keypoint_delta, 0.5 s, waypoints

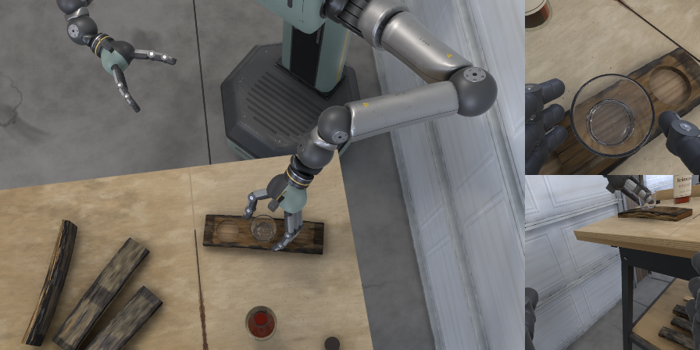R -295 1339 710, 79 7 -61, -61 11 -78, 126, tips 0 -75 145, 23 74 147, 0 74 147, -23 74 147. L -8 1314 327, -46 72 -53, -76 0 66, 81, tips 0 49 145, 23 -48 147, 0 -49 146, -23 -48 147. Camera 1376, -1 95 33, 100 1 0

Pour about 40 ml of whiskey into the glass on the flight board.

L500500500488499510512499490t500509500i500493500m500492500r500492500
